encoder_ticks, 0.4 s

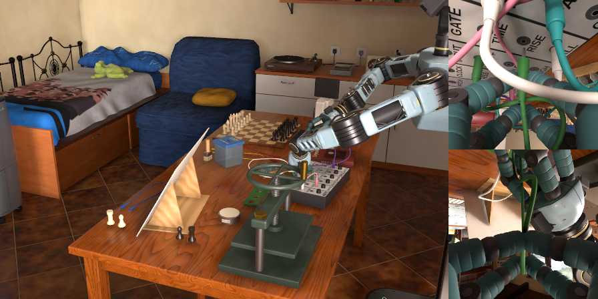R joints 70 47 -99 123 9 -37 -21, 479 3 1005, 61 61 -50, -71 71 0, 0, tips 19 -5 109, 19 7 109, -19 7 129, -19 -7 129. L joints 65 34 -97 81 -74 32 41, 515 23 869, 14 -66 -74, 98 22 -1, 5, tips 18 10 130, 19 -11 130, -19 -6 132, -19 4 132. Torso joints 779. Base. Camera 124 1833 1650, 34 -87 -36, -93 -36 0
2842,2583,918,3447,2152,1628,1804,0,19,-5,109,19,7,109,-19,7,129,-19,-7,129,2791,2437,943,2966,1205,2412,2514,5,18,10,130,19,-11,130,-19,-6,132,-19,4,132,779,0,0,2048

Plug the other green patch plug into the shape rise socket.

2831,2579,919,3439,2140,1631,1807,0,19,8,98,19,-13,88,-19,3,128,-19,-3,128,2781,2425,946,2945,1213,2415,2508,0,18,-4,123,19,12,118,-19,20,116,-19,-23,115,779,0,0,2048
